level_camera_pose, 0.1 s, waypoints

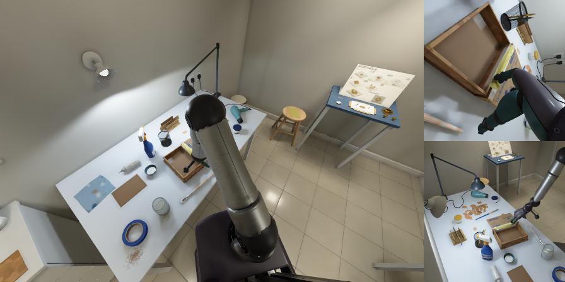R -62 768 493, 39 91 12, -65 18 74, 96, tips 15 -13 123, 24 106 124, 6 106 125, -10 40 66, -22 39 59. Base. Camera 849, 0 76 65, 100 0 0
R485692373539591512435518574096t500500500i500500500m500500500r500500500l500500500 B500500500

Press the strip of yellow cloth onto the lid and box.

R486691372539592510435519574096m500501500
